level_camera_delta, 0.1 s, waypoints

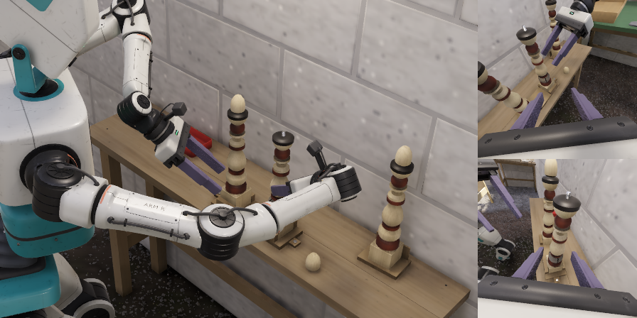R 145 1066 1356, -34 60 72, 90 0 43, 71. L -31 1045 1356, 71 70 -6, -8 0 -100, 72. Base. Camera 1256, 1 59 81, 100 -2 0

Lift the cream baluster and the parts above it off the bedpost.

R483528534499500500500 L500500500
